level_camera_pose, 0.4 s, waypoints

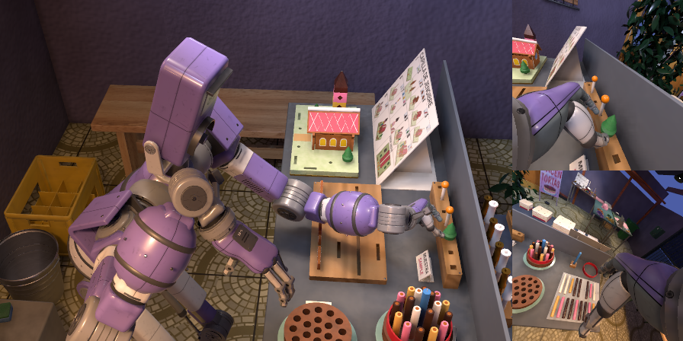R -25 886 701, 0 100 0, 92 0 -39, 96, tips 15 -12 123, 21 106 124, 4 106 125, -13 107 122. L 460 1263 1173, 70 71 -7, -10 1 -99, 27, tips 15 -18 124, 15 -76 126, 6 -44 74, -10 -40 66. Base. Camera 2171, -2 66 75, 100 3 0
R494722425500600500592500461096t500500500i500500500m500500500r500500500 L615816543570571493490501401027t500500500i500500500m500500500r500500500 B500500500

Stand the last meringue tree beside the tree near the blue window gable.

L622822543570571493490501401020t500495500i500507500r500500499
